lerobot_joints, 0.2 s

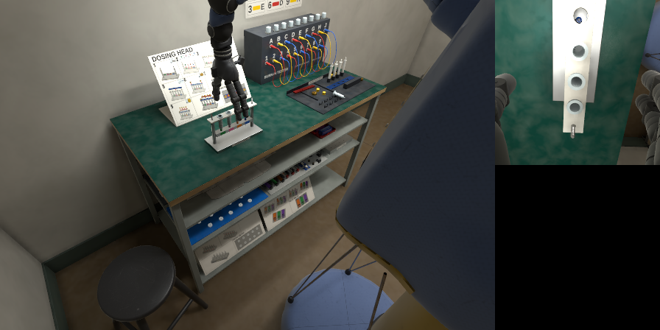R joints 118 12 -123 104 -61 21 3, 722 19 965, -2 -4 -100, -100 8 1, 144, tips 0 -83 179, 15 83 180, -15 83 180. Torso joints 668. Base. Camera 25 554 1474, 54 -49 -68, -67 -74 -1
{"j1.pos": 118.1, "j2.pos": 12.4, "j3.pos": -122.8, "j4.pos": 104.0, "j5.pos": -61.0, "j6.pos": 21.1, "j7.pos": 2.8, "grip.pos": 95, "thumb_x.pos": 0.0, "thumb_y.pos": -83.0, "thumb_z.pos": 178.8, "index_x.pos": 15.2, "index_y.pos": 83.4, "index_z.pos": 180.1, "middle_x.pos": -15.2, "middle_y.pos": 83.5, "middle_z.pos": 179.8, "t1.pos": 667.9, "forward.pos": 0.0, "left.pos": 0.0, "turn_left.pos": 0.0}

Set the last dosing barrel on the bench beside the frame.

{"j1.pos": 118.1, "j2.pos": 12.4, "j3.pos": -122.8, "j4.pos": 104.0, "j5.pos": -61.0, "j6.pos": 21.1, "j7.pos": 2.8, "grip.pos": 100, "thumb_x.pos": 0.0, "thumb_y.pos": -91.8, "thumb_z.pos": 176.9, "index_x.pos": 15.2, "index_y.pos": 89.7, "index_z.pos": 178.2, "middle_x.pos": -15.2, "middle_y.pos": 90.0, "middle_z.pos": 177.9, "t1.pos": 667.9, "forward.pos": 0.0, "left.pos": 0.0, "turn_left.pos": 0.0}
